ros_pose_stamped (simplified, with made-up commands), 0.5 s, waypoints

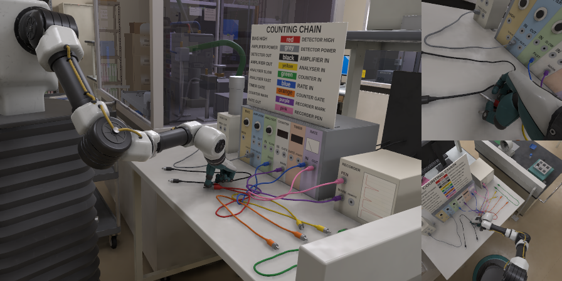R 416 -391 801, -2 20 -98, 99 14 1, 9, tips 19 30 106, 17 65 108, 6 43 74, -10 40 66, -21 39 60. Base. Camera -409 -1117 1266, 71 65 -27, 68 -73 3
pose: {position: {x: 0.4162, y: -0.3910, z: 0.8005}, orientation: {x: -0.654, y: -0.750, z: -0.070, w: 0.074}}
gripper: {position: 0.0090}
thumb: {thumb_x: 0.0193, thumb_y: 0.0300, thumb_z: 0.1057}
index: {index_x: 0.0175, index_y: 0.0649, index_z: 0.1078}
middle: {middle_x: 0.0062, middle_y: 0.0431, middle_z: 0.0737}
ring: {ring_x: -0.0098, ring_y: 0.0404, ring_z: 0.0660}
little: {little_x: -0.0214, little_y: 0.0392, little_z: 0.0596}
base: {forward: 0.0000, left: 0.0000, turn_left: 0.000}

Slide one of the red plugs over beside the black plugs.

pose: {position: {x: 0.4150, y: -0.4017, z: 0.7959}, orientation: {x: -0.637, y: -0.734, z: -0.153, w: 0.179}}
gripper: {position: 0.0099}
thumb: {thumb_x: 0.0154, thumb_y: 0.0282, thumb_z: 0.1073}
index: {index_x: 0.0171, index_y: 0.0650, index_z: 0.1079}
middle: {middle_x: 0.0061, middle_y: 0.0433, middle_z: 0.0737}
ring: {ring_x: -0.0099, ring_y: 0.0401, ring_z: 0.0655}
little: {little_x: -0.0210, little_y: 0.0387, little_z: 0.0595}
base: {forward: 0.0000, left: 0.0000, turn_left: -0.001}
